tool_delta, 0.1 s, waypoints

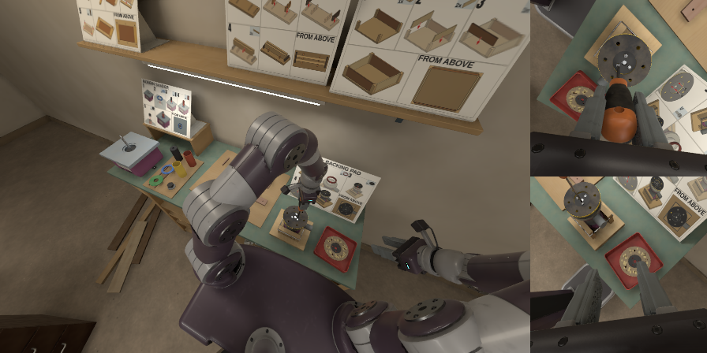R 380 595 171, -29 82 49, 87 1 50, 44. L 154 646 356, 1 100 1, -6 -1 100, 33. Base. Camera 975, 0 80 61, 100 0 0

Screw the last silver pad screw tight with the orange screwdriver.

R500499500500501499500 L500500500501501467468 B500499500
